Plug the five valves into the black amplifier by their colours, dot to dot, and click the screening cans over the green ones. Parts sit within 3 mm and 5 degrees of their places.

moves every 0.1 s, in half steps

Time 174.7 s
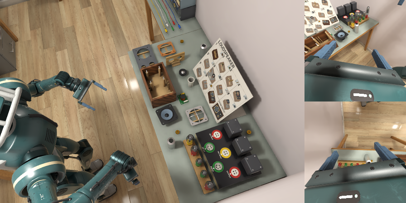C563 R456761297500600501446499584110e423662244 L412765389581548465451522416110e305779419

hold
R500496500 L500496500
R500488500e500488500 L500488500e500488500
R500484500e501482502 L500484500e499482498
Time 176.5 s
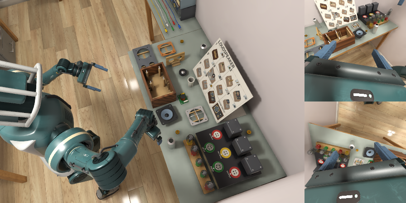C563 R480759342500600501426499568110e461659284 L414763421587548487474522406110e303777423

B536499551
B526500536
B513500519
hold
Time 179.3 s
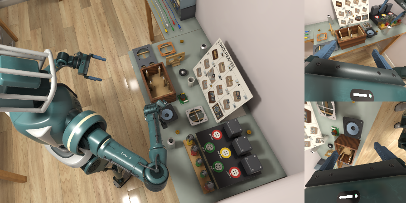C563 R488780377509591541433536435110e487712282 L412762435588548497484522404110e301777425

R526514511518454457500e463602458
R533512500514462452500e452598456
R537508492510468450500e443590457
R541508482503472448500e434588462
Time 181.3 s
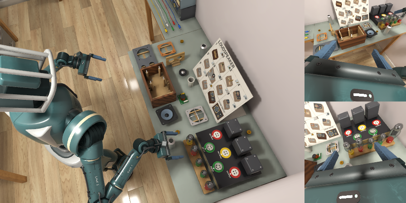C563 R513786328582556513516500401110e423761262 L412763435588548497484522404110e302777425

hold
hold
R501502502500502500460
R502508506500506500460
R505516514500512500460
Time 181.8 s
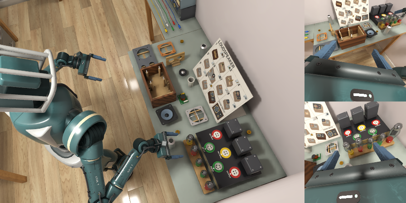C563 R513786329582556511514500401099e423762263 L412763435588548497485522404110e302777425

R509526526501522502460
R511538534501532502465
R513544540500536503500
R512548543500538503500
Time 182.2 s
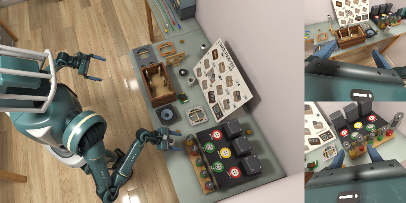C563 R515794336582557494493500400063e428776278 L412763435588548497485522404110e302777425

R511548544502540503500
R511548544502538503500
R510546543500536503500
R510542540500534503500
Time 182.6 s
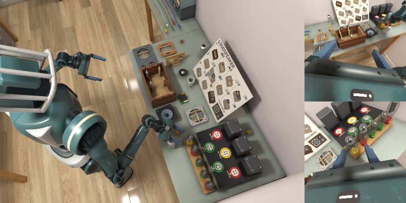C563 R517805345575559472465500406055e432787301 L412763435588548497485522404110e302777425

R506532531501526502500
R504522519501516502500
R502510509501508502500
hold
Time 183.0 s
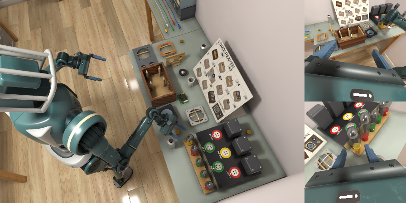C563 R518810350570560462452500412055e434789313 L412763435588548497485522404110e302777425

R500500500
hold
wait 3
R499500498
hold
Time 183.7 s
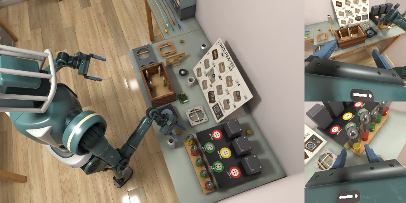C563 R518810350570560462452500412055e434789313 L412763435588548497484522404110e302777425

hold
hold
R509506496
R522512489
R534518482
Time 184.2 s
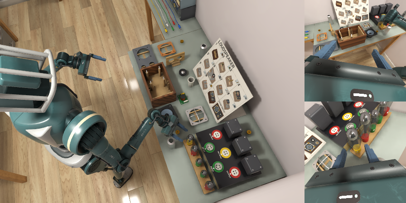C563 R521811348570560462452500412055e435788312 L412763435588548497484522404110e302777425

R542522479500500503500
R543520478
R536516481
R524510485
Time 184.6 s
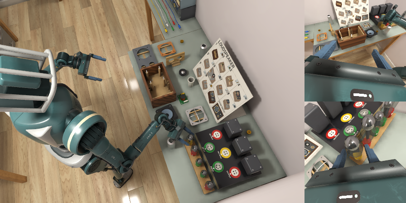C563 R528815344569561462452499412055e439787311 L412763435588548497484522404110e302777425

R514506492
hold
hold
R500500500500500500468
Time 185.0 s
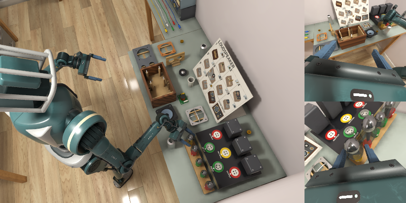C563 R530816343569561462452499412055e440787310 L412763435588548497484522404110e302777425

hold
hold
hold
hold
hold
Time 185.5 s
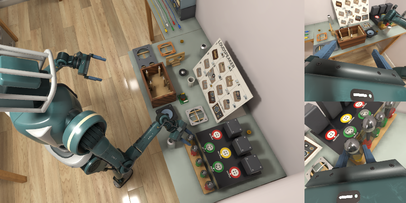C563 R530816343569561462452499412044e440787310 L412763435588548497484522404110e302777425

R500488500
R500470500
R504446499500494500500
R510430497500488500500
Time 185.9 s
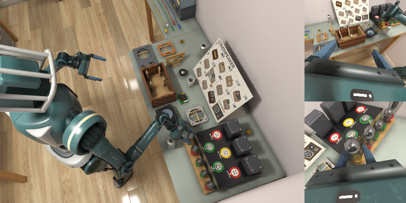C563 R531808343570561464455500411044e441787309 L412763435588548497484522404110e302777425

R522424493500480500500e520488473
R533426490499472498500e524482462
R549444486499466498500e530476450
R564464482500462500500e533470443
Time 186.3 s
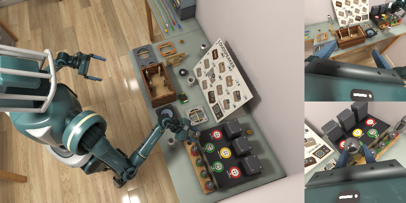C563 R540794340577561480475500403044e447783301 L412763435588548497484522404110e302777425

R575482477500462500500e534464442
R582494473499462498500e534460442
R584506472499460498500e537456445
R584512472500460500500e540452450
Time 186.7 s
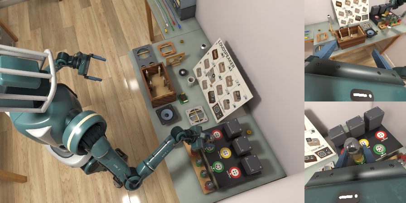C563 R557794335579561503504500400044e454774289 L412763435588548497484522404110e301777425

R581520472500462500500e542446456
R578528471500462500500e552430453
R570534473500466500500e561410455
R558534477500472500500e565404467
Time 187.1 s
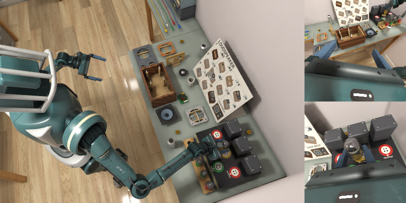C563 R574799329576560524530500405044e466760280 L412762435588548497484522404110e301777425

R538526481500482500500e550424483
R521518484498490501500e531454494
R508510491e514478499
Re504494499
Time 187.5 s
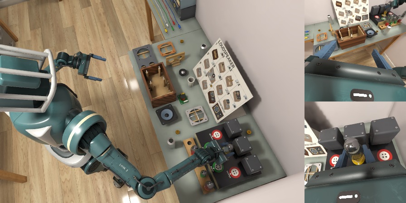C563 R578801327574560529536500407044e473748278 L412763435588548497484522404110e301777424

R500502500500500500500
hold
hold
R498502501
R500502503e504490499
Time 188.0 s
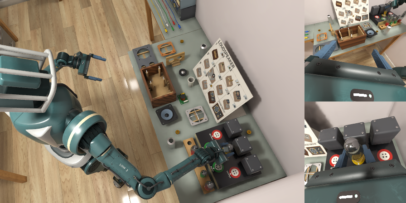C563 R578802327574560529536500407044e473748278 L412763435588548497484522404110e302777425

R502502503e510486500
R504502502e508486501
R502506503e507490502
R502504503e508492504
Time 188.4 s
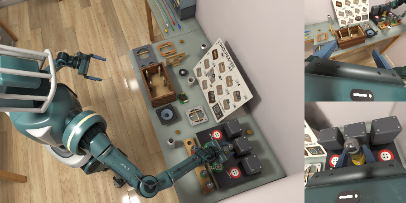C563 R579803328574560529537500407044e475746278 L412763435588548497484522404110e301777425

R501510502e508494504
R501514502
R500520500
R500526500e503506508
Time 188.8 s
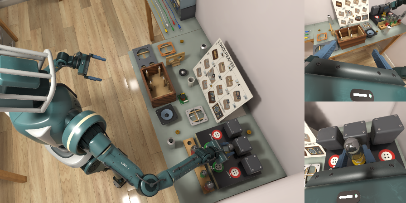C563 R579805329575560529537500407044e476745279 L412762435588548497485522404110e301777425

R497534500e504504509
R496536498
R496540498
R493542498
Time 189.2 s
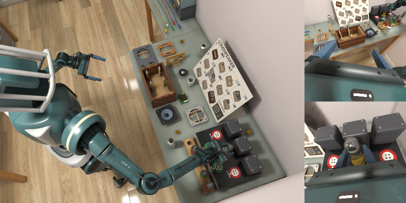C563 R579806329576558530537500407044e477746280 L412762435588547497485522404110e301777424

R493536498
hold
hold
R493532498
R493526498
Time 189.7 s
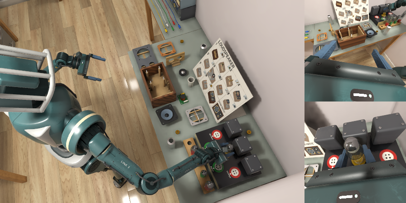C563 R579806329576558530537499407044e477746280 L412763435588547497485522404110e301777424

R496518498
R496510498
R496504498
R496500498
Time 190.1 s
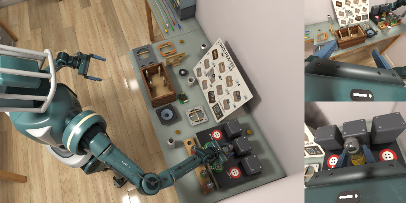C563 R579806329575559529537500407044e477745280 L412763435588548497485522404110e301777424

R497498500
hold
hold
R499498498501500502512
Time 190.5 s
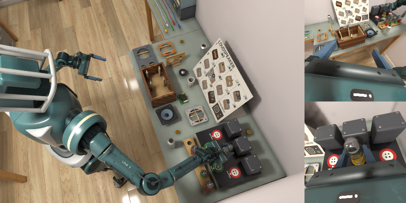C563 R579806329574560529537500407044e477744280 L412762435588548497484522404110e301777425

hold
hold
hold
R494496499
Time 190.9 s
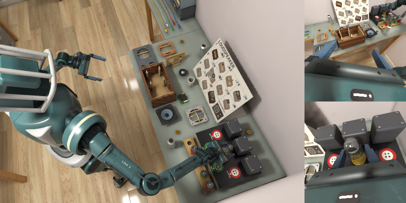C563 R579806328574560530536501407056e477743279 L412763435588548497484522404110e301777424

R484488495
R465480486
R443474477500502500500e453500448
R427476469500504500500e430518440
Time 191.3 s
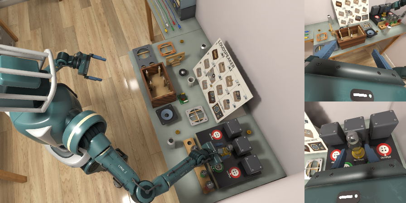C563 R572802326574560529536500407056e472742272 L412763435588548497484522404110e301777424

R418482457502508499500e411530441
R413490447500512497500
R411496444502512496500
R411500444502512496500
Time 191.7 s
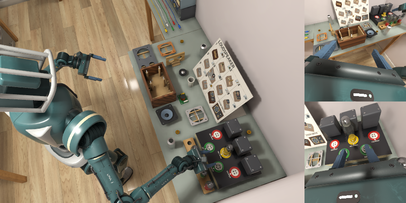C563 R551799313578559523528500404056e451748261 L412762435588548497484522404110e302777425

R414504442500514497500
R427510435502514499500e397520482
R445520426502512499500
R466530421500512497500
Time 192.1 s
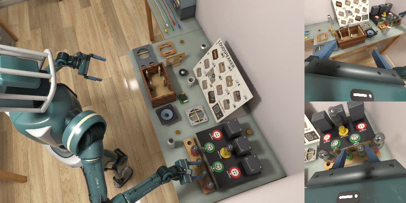C563 R536802298581557515519500402056e430752256 L412762435588548497484522404110e301777425

R482538416500512497500
R494536425502510499500
R498526444502508499500
R499516468
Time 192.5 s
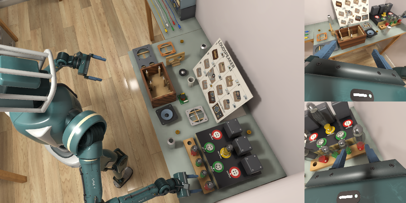C563 R535808284582556510512500401056e423752255 L412763435588548497484522404110e301777424

R499506486
hold
hold
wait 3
R500502503
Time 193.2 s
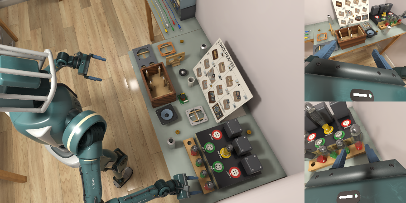C563 R534808283582556510512500401056e423751255 L412763435588548497484522404110e301777424

hold
hold
hold
R513504498
R528508497
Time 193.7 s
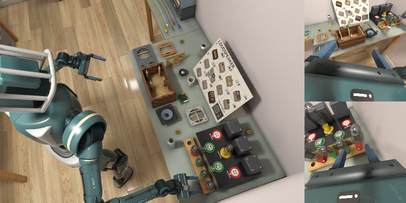C563 R535809283582556510512500401056e424752256 L412763435588548497484522404110e301777425

R546514498
R556520495
R555518497498500501500
R544514499
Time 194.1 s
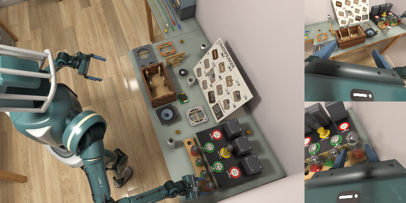C563 R546813282582556510512500401056e435752257 L412763435588548497484522404110e301777424

R531510502e528510514
R518506501e516510511
R508504501e506506505
R503500500e503502500
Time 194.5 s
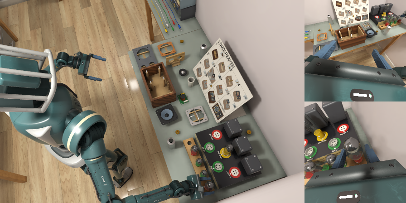C563 R551814283582557510512500401056e440753259 L412763435588548497484522404110e301777424

hold
R500498500500500500467
R500500500
hold
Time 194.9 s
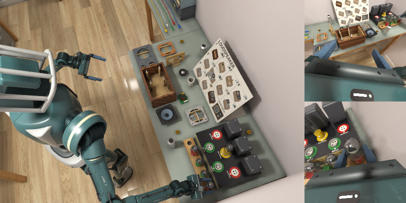C563 R551814283582556510512500401045e440753259 L412763435588548497484522404110e302777425

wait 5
R499502498
hold
hold
R500490497
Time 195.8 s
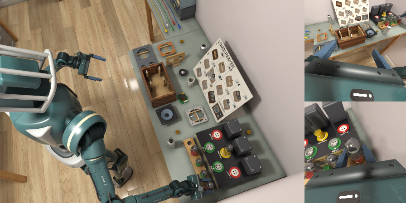C563 R551814283582556510512500401044e439754259 L412763435588548497485522404110e302777425

R499476498
R502448506
R501428512500496500500
R504412519500492500500e508442474
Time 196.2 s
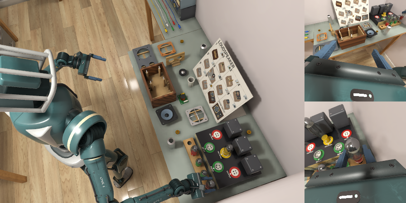C563 R551804283582556510513500401044e440747255 L412763435588548497484522404110e302777425

R507410530500490500500e507456482
R511416544500488500500e508480494
R516428558499486498500e517494502
R521452574500484497500e533498510
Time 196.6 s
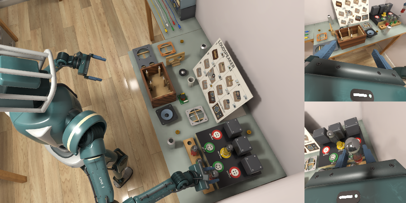C563 R553786292581557518521500402044e442740253 L412763435588548497485522404110e301777425

R524476589502484499500e549502518
R526492598500486500500
R527498602500486500500
R528502604500484500500
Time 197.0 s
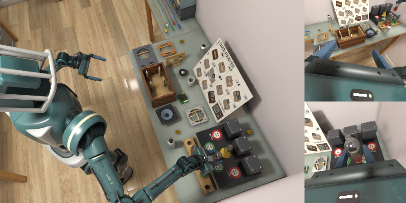C563 R560783316578556528534500406044e454741258 L412763435588548497485522404110e302777425

R527510602500484500500
R524522599500486500500
R523532595500486500500
R523540590500486500500
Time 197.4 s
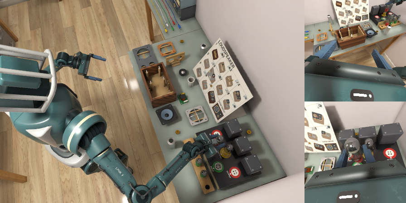C563 R566789337574556536544500410044e469740268 L412763435588548497485522404110e302777425

R522544586500486500500
R521542579500488500500
R520540567502488499500
R512532546
